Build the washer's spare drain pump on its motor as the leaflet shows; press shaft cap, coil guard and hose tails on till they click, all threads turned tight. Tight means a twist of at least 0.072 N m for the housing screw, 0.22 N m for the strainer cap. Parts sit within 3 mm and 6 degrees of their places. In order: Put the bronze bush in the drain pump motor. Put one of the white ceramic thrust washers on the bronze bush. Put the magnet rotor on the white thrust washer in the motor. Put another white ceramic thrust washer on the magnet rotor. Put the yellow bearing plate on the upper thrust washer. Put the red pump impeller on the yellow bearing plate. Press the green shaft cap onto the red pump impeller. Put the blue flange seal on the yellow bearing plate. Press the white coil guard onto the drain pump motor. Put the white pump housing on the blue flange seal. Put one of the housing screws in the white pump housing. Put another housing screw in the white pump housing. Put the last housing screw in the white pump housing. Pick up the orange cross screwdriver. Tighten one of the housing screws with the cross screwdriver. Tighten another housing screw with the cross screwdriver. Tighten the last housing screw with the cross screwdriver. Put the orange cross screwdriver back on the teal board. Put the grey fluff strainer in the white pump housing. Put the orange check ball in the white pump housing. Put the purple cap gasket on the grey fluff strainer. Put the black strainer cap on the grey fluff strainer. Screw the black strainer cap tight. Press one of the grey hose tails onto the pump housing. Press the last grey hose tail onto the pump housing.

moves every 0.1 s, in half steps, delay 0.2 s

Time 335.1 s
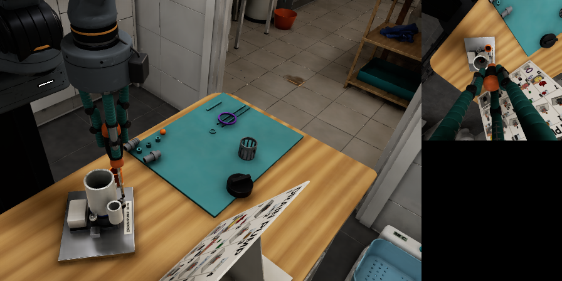C540 R466607368502600501571498570031e428507404

R498504502502616502500
R498504504502616502500
R498504504502616502500
R500504504502616502500
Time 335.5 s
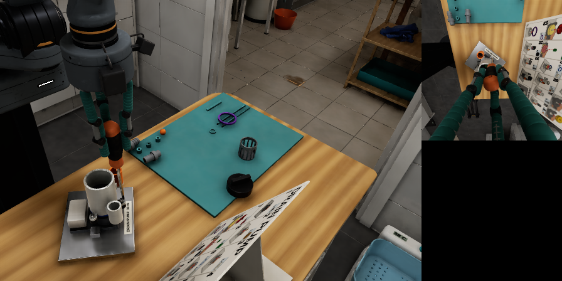C540 R466607368502600500599498490031e429507407

R500504502502614500500
R500504502502616500500
R500504502502616502500
R502504502502616502500
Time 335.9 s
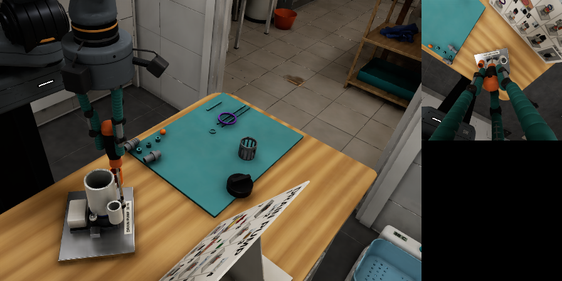C540 R466607369502600498557498418031e430508410

R502504502500616500500
R500504502500608500500
R500504500502566500500
R500504500502524500500
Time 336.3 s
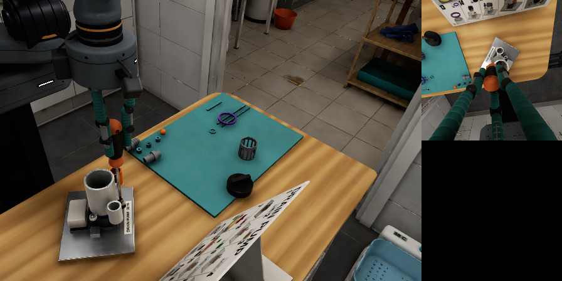C540 R466607369500600498475498403031e432509411

hold
hold
R500496502
R500488500500494500500
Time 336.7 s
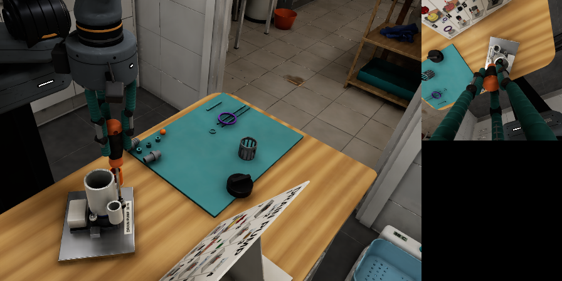C540 R466607369500600498457498410031e432509411

R500488498500452500500
R498494500500408500500
R498500500500390500500
R500500500500388500500
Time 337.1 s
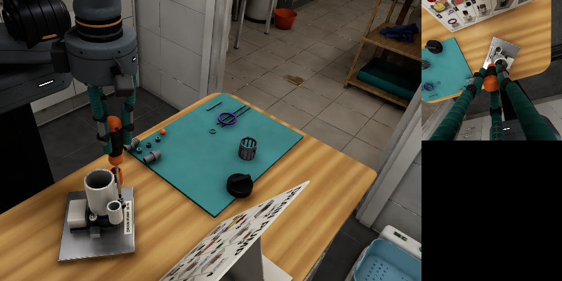C540 R466605369500600498481498402031e432508412

R500500500500388500500
R498500498500388500500e496500498
R498500498500386500500
R500498500500388500500
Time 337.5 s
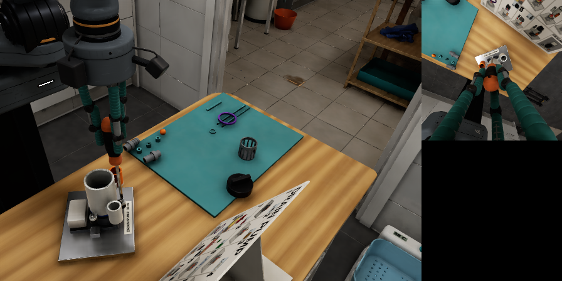C540 R466606369501600498562498421031e430508411

R500500500500386500500
R500500498502386500500
R500500498502388500500
R500500500500388500500
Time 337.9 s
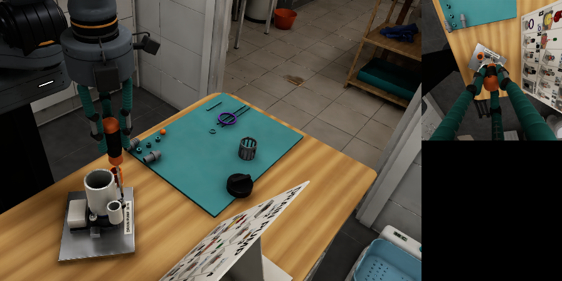C540 R466606369502600500600498497031e429507409

R500500500500386498500
R500498500500386500500
R500500500502386500500
R500500500502386500500
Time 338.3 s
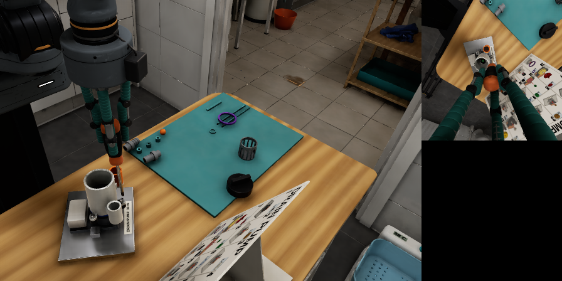C540 R466605368501600501567498574031e427507406

R500500498500388500500e498498490
R500500500500388498500
R502500502500386500500
R502500500500386500500
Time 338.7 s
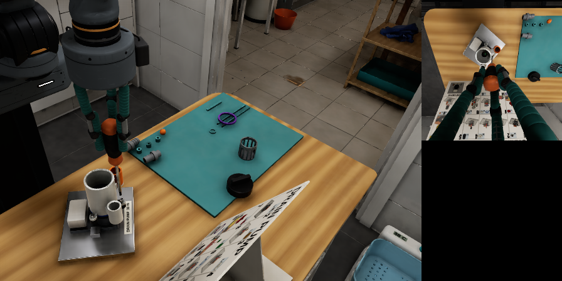C540 R466605368499600502487498599031e427507402

R502500500500388500500
R500500500500396498500
R500508500500434498500
R500514500500486500500
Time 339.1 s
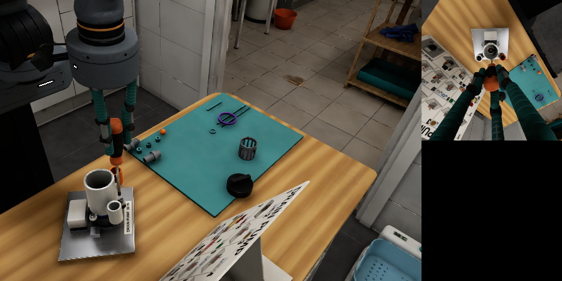C540 R466606368498600501416498555031e425507399

R500510500500546500500
R500504500500592500500
R500504500502610500500
R500504500502614500500
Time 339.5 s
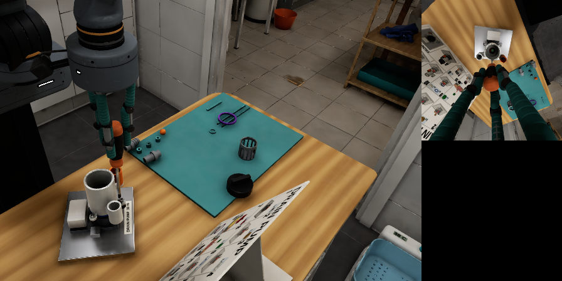C540 R466607368499600501420498559031e425507398

R500504500500616500500
R500504500500616500500e512502520
R500504500500616500500
R500504500500616500500
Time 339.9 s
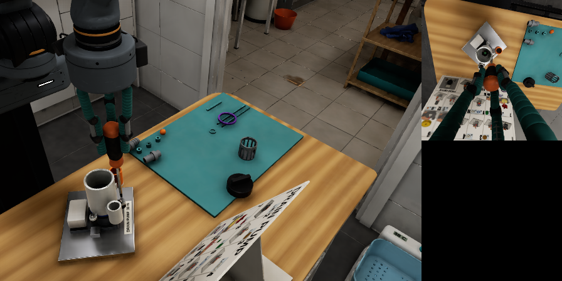C540 R466607368500600502493498600031e426507401

R498504500500616500500
R498504500500616500500
R500504500500616502500
R500504500500616502500
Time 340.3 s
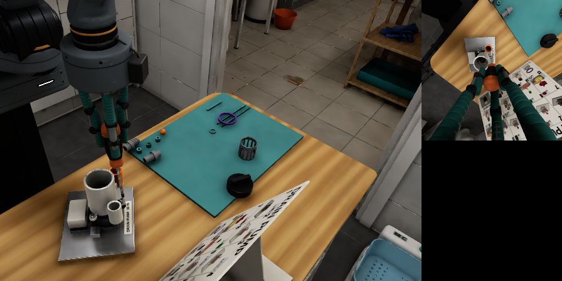C540 R466607368502600502572498570031e428507404

R500504502500616500500
R498504502500614500500
R500504500500614502500
R500504500502616502500
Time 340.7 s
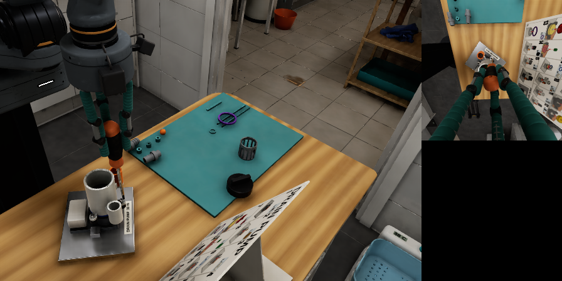C540 R466607369502600500599498490031e429507408

R500504500500618500500
R500504502500616500500
R500504502500616502500
R502504500502616502500
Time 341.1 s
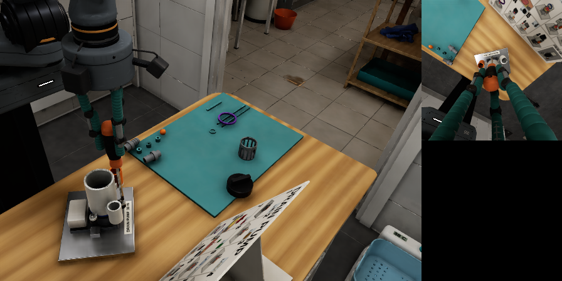C540 R466607369502600499556498417031e430508410

R500504500502616500500
R500504500500608500500
R500504502500568502500
hold
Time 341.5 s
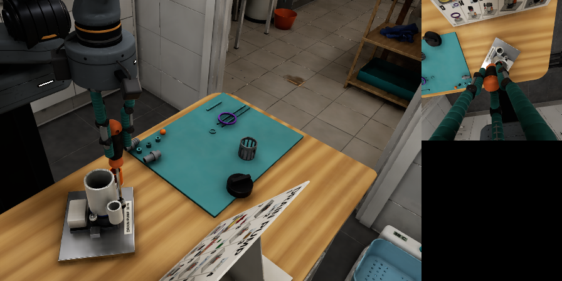C540 R466607369500600498474498404031e432509411

hold
hold
R498496500
R498488500502494500500
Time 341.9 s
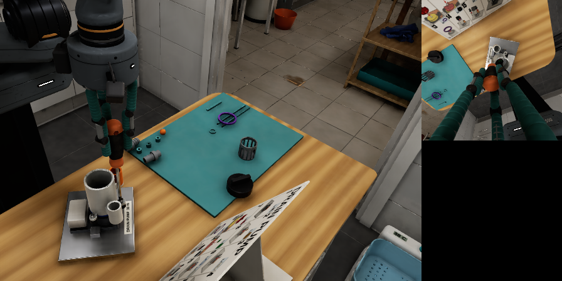C540 R466607369499600498456498410031e433509411

R500488498500454500500
R500496498500410500500
R500500500500390500500
R500500500500386498500
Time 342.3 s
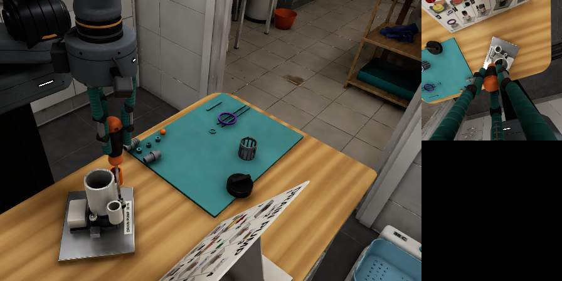C540 R466606369499600498479498402031e432509411

R498498500500386498500
R498498500500386500500
R500500500500386500500e498500496
R500500500500388500500
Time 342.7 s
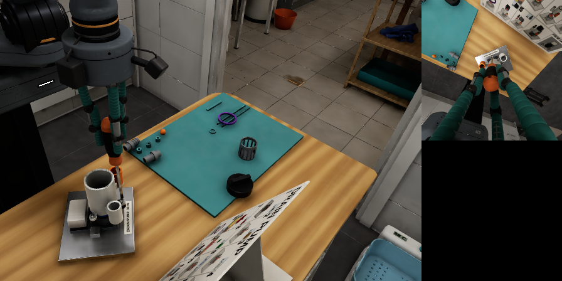C540 R466606369501600498561498421031e430508410

R498500500500388500500
R498500498500386500500
R500500498500388500500
R500500500500388500500
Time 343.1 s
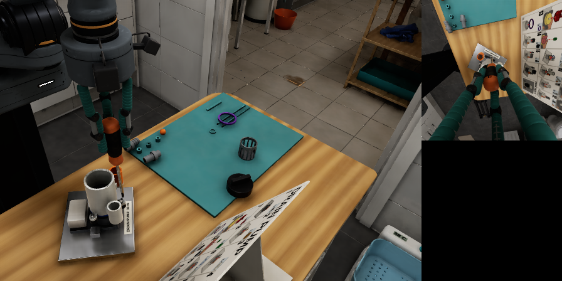C540 R466606369502600500600498496031e429507409

R500500500502386500500
R500500498502386500500
R500500498500386500500
R500500500500388500500
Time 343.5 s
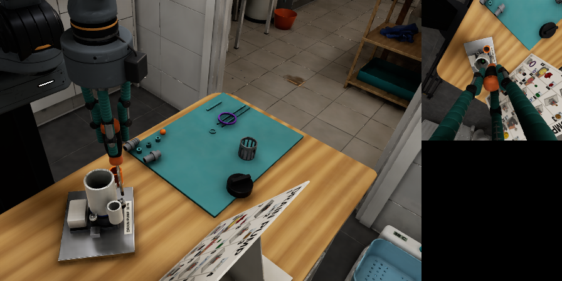C540 R466606368501600502568498574031e428507406

R500498502500388500500
R502498500502388498500
R502500500502386498500e498500490
R500500500500386500500
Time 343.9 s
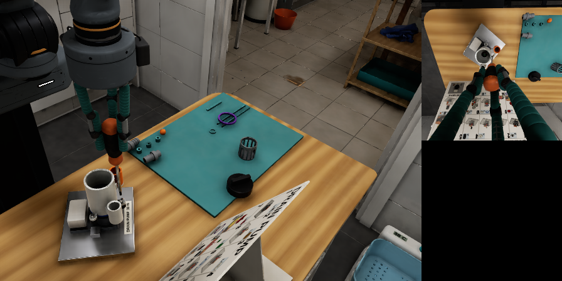C540 R466606368499600502488498599031e426507402

R500500502498388500500
R500502502500394500500
R500508500500434500500
R500514498500486500500
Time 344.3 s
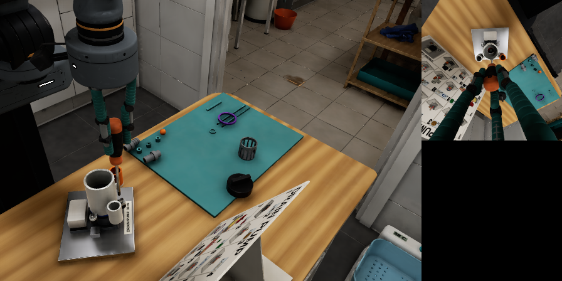C540 R466606369498600501417498555031e425507400

R500510500500546500500
R500504500500592500500
R500500500500610500500
R500500500500612498500
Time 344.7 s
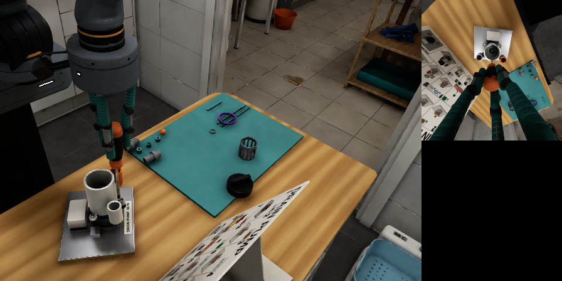C540 R466608368498600501420498561031e426507398

R500500500500612498500
R500498500500612500500
R502498500500612500500
R500500500498612500500
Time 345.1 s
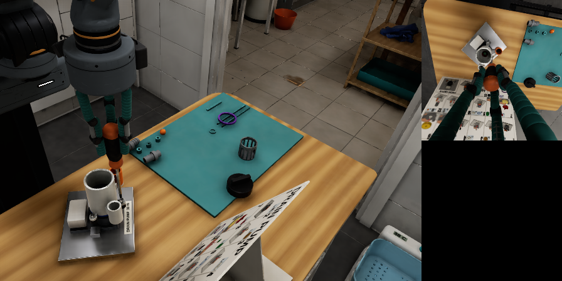C540 R466608368500600502494498600031e427507401

R500500500498614498500
R500500498498612498500
R500500498498612500500
R500500500498612502500
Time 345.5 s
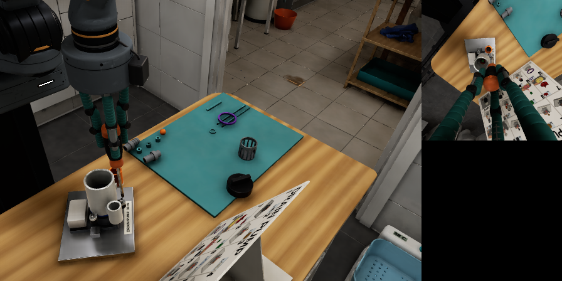C540 R466608369502600502572497569031e428507404

R500500500498612502500
R498500500498612502500
R498500498498612502500
R498500498498612502500
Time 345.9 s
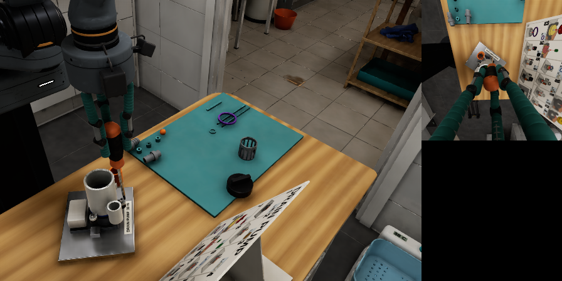C540 R466608369502600500599498490031e429507407

R498500498498614502500
R498500500498614502500
R500500502498612502500
R502500500500612502500
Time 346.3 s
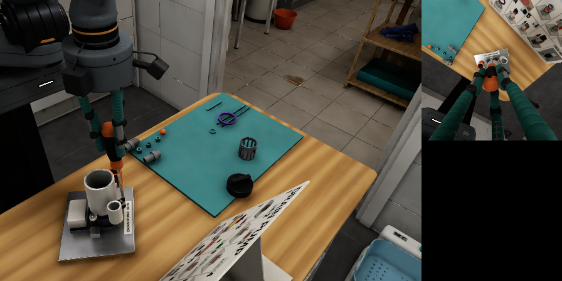C540 R466608368502600498557498418031e430508410

R500500500500614502500
R500500500500606500500
R500498500500564500500
R500498500500522500500
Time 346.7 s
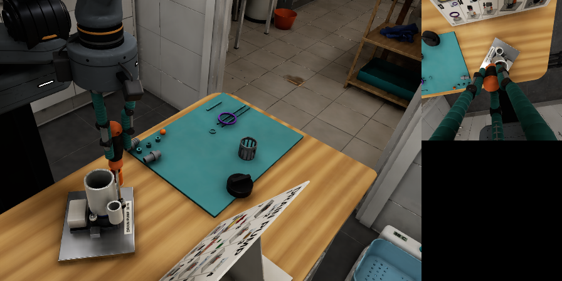C540 R466608369499600497475497403031e432509411

hold
R500500500502500498500
hold
R500500502
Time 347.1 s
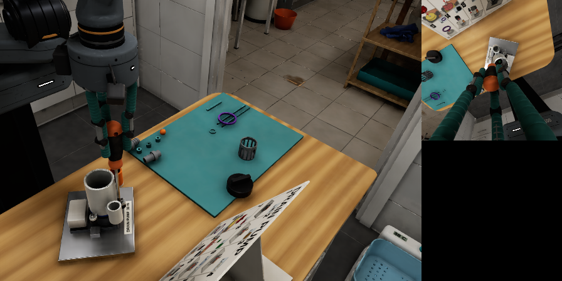C540 R466608369499600498457497410031e433509411

R502500502500500500500
hold
R500496500
R500490500
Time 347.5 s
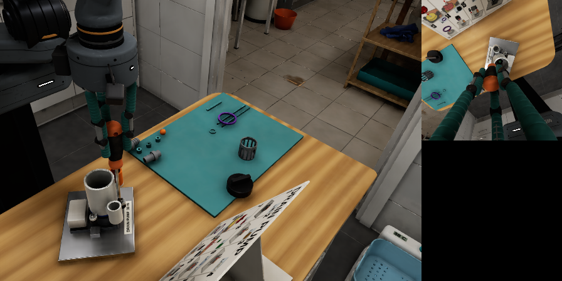C540 R466608369499600498457498410031e433509411

R500488500502474500500
R498492500500428500500
R498498498500398500500
R500500500500390500500
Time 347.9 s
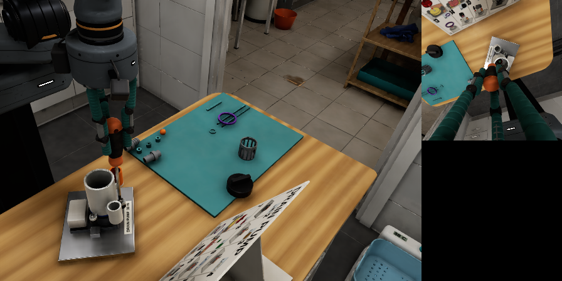C540 R466606369499600498472498404031e432509411

R500500500500388498500e496498500
R500500500500388498500
R500498500500386500500
R500498498500386500500
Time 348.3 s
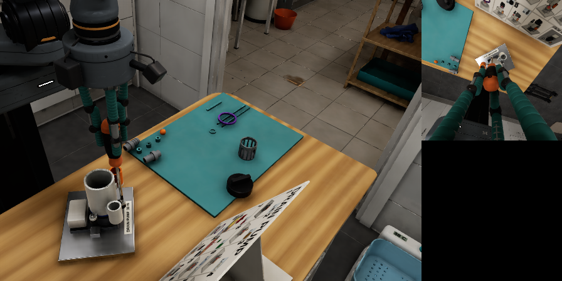C540 R466606369502600499552498415031e431508411

R498500498500386500500
R498500500500386500500
R500500502500388500500
R500500500502388500500
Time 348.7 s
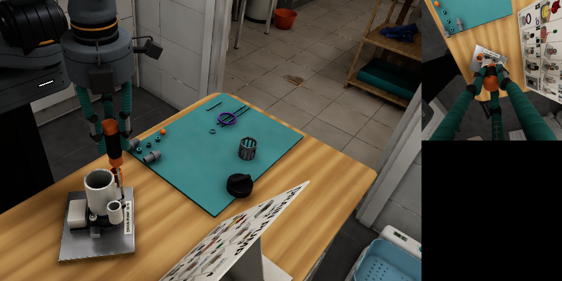C540 R466606368502600500599498486031e429507409

R500500498502386500500
R500500498500386498500
R500500500500386498500
R500498502500388500500
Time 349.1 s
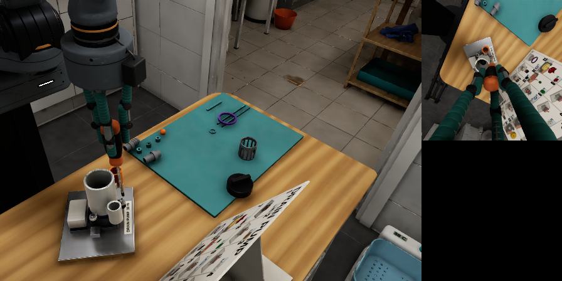C540 R466606368501600502575498566031e428507405

R500500500500388500500
R500500500500386500500e498500488
R500500500500386500500
R500500500500388500500
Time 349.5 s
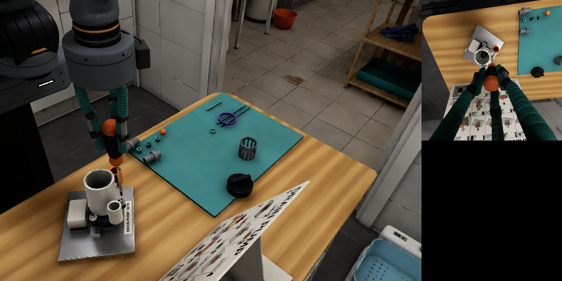C540 R466606368500600502498498600031e426507402

R500500500500386500500
R500498500500386500500
R500504500500414500500
R500512500502460500500
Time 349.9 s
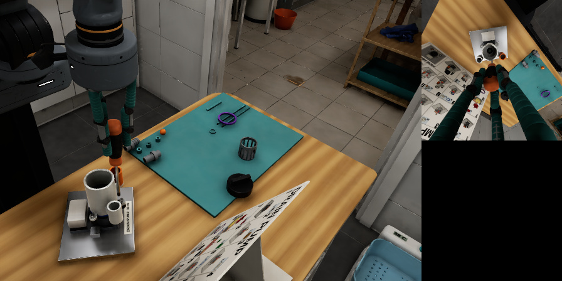C540 R466606368498600501422498563031e425506399

R500514500502516500500
R500508500500572500500
R500502500498604500500
R500498500498612500500e510502520
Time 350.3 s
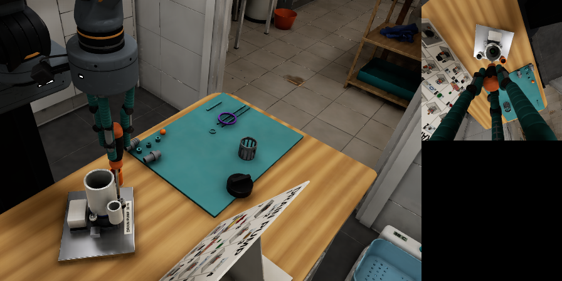C540 R466609368498600502414497552031e425507397

R500498500500612500500
R500500500500612500500
R500500500500612500500
R500498500500612500500
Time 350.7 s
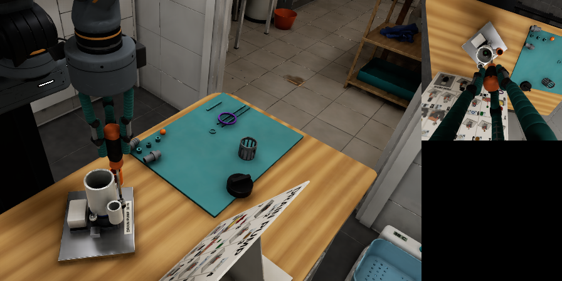C540 R466608368499600502483498598031e427507400

R500498500498612500500
R500500500498614500500
R500500498500614500500
R500500498498612500500
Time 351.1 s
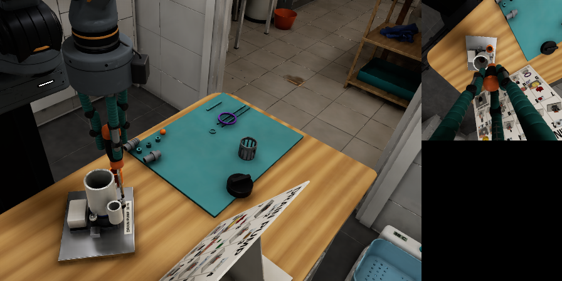C540 R466608369501600502564498577031e428507404

R500500498498612500500
R500500498496614500500
R500500498496612500500
R500500498496614502500
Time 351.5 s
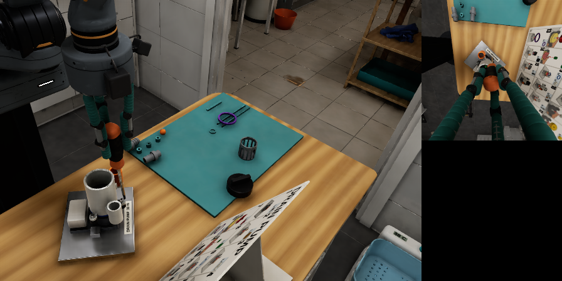C540 R466609369502600502600498501031e429507406

R498500498498614502500
R498500500500612500500
R498500498500614502500
R500498502500614502500
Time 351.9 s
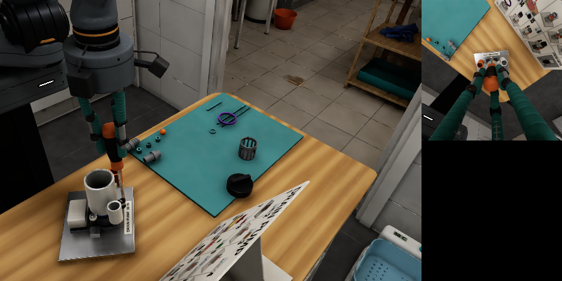C540 R466609368502600498565497424031e430508409

R502500502500612500500
R502500502500614500500
R500500500500588500500
R500500500500542500500
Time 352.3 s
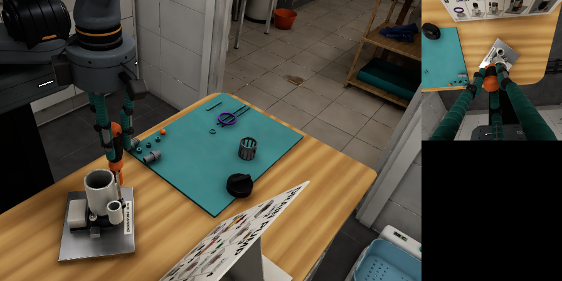C540 R466609368500600498484498401031e432509411

hold
hold
R500492500
R498486498500492500500
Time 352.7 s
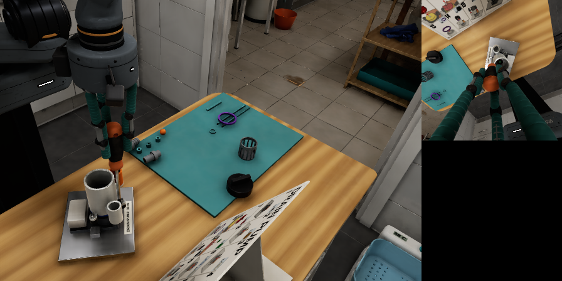C540 R466609369499600498456498410031e433509411

R498490498500456500500
R500498500502416500500
R500500500502400500500
R500498500500398500500
